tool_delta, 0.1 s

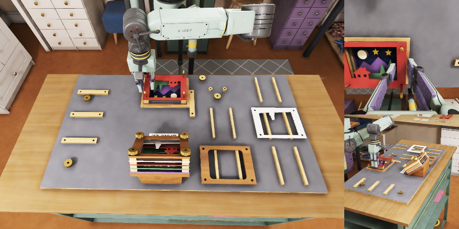R -106 588 497, 0 100 0, -100 0 2, 29. Base. Camera 1508, -2 85 53, 100 2 0

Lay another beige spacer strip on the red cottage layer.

R500500500500500500504 B500500500
